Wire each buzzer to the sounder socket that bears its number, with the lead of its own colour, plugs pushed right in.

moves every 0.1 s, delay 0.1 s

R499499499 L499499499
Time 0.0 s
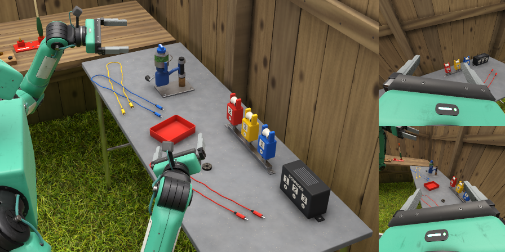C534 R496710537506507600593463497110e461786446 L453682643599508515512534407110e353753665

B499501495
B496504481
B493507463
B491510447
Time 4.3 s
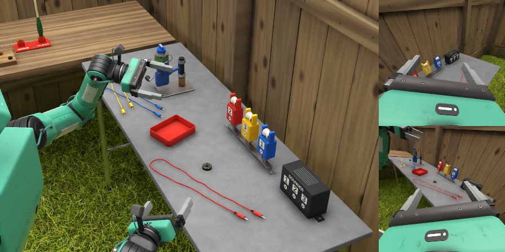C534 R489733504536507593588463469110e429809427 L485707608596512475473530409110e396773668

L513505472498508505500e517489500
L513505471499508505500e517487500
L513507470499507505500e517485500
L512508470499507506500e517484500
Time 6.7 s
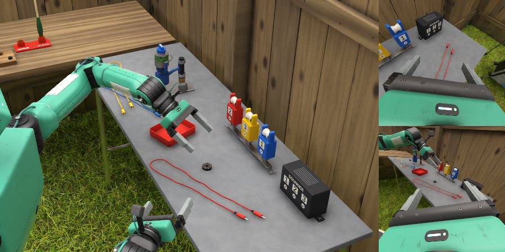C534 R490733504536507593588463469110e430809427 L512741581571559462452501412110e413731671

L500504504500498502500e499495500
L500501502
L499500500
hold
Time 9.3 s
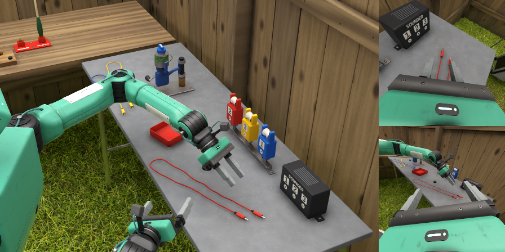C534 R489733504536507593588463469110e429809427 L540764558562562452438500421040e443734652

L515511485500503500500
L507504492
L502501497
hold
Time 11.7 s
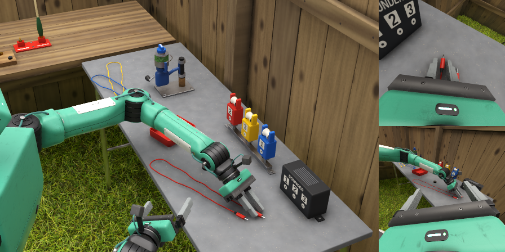C534 R489733504536507593588463469110e429809427 L554784546560562449435500424023e454744638

hold
hold
L499495499500499500500
L500486500500497500500
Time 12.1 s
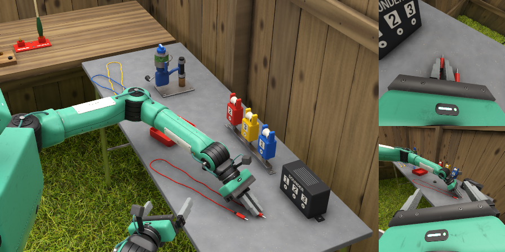C534 R489733504536507593588463469110e430809427 L554784546560561449435500424010e454743638

L501480500501493500500
L501482501501487501500
L502486501500483501500
L503488500500482500500
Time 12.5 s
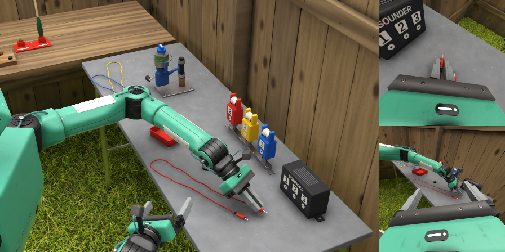C534 R489733503536507593588463469110e430809427 L555778546566562458447500415010e455740637

L503488501500482500500
L503488501500481500500
L503489500500481500500
L504492499500481500500
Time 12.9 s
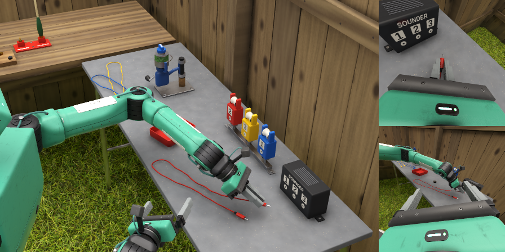C534 R489733504536507593588463469110e430809427 L557773547575562477471500404010e459739632

L506495499500482500500e512497480
L507500501500482500500e513499477
L508503502500481500500e513501475
L508506504500481500500
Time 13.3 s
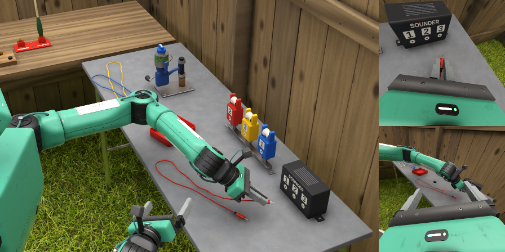C534 R489733503536507593588463469110e430809427 L559772547579562495494500400010e462739626

L507507504501482500500
L507507505501482500500
L509506506500481500500
L511506507500481500500
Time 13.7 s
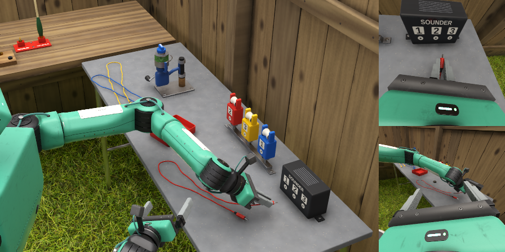C534 R489733503536507593588463469110e429809427 L563775549576561519524500403010e468740613

L513506508500486500500
L516504509500492500500
L514502508500496500500
L507500503
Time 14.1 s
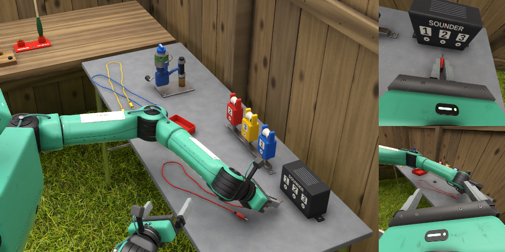C534 R489733503536507593588463469110e429809427 L569777552572561532541500409010e470741606

L502499501
hold
hold
hold
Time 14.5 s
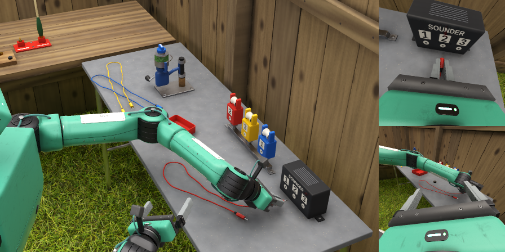C534 R489733503536507593588463469110e429809427 L571777553572561533542500409010e470741605

hold
hold
L499499501
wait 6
L505497505
L511496509
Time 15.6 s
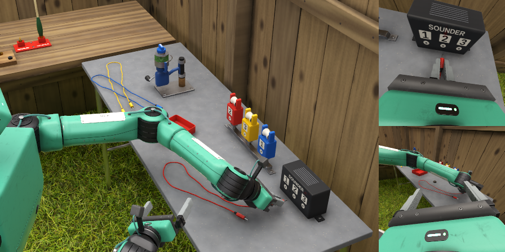C534 R489733503536507593588463469110e429809427 L571777553572561533542500409010e470741605

L512496509
L509498506
L507498504
L506498503
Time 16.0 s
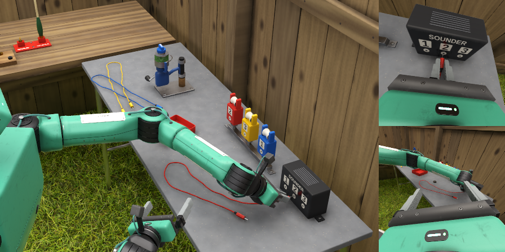C534 R489733503536507593588463469110e429809427 L576777557571562533542500409010e471741604

hold
L501499502
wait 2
L504499503
L508499505
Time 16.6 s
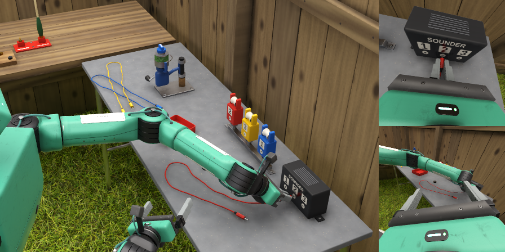C534 R489733503536507593588463469110e429809427 L577776557572562533541500409010e471741604

L510499506
L510498506
L511499507
L509499506
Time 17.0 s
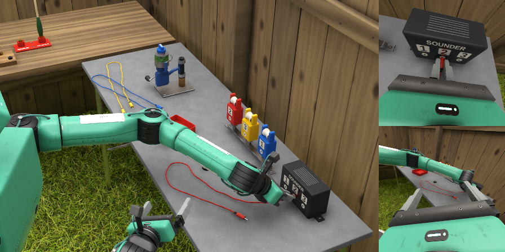C534 R489732503536507593587463469110e429809427 L579776557570563533542501409010e471741602

L505499504
L501499503
L501498502
L501498502
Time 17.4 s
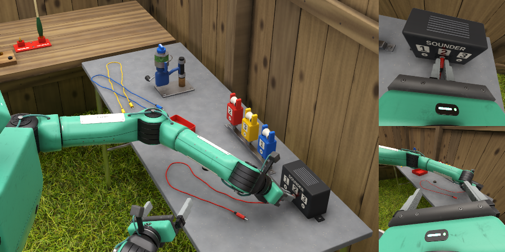C534 R490733503536507593588463469110e429809427 L579776557571562533542501409010e471741602

hold
hold
hold
L507498505
L512499507
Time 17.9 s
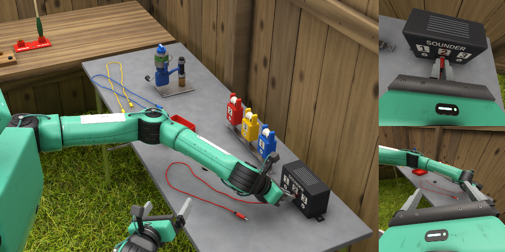C534 R489733503536507593588463469110e429809427 L579776557571562533542500409010e471741602

L513499508
L510499507
L503498503
L498498501
